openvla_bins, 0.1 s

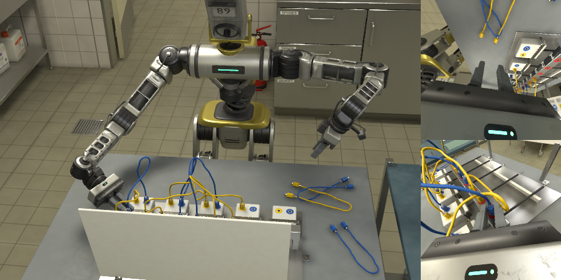R -261 222 1680, 75 63 -21, -58 47 -66, 15. L 346 37 1745, -42 65 64, -33 55 -77, 28. Base. Camera 1240, -4 -82 -57

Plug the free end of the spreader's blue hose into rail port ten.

128 130 129 128 128 128 1 128 128 128 128 128 128 65 128 128 128
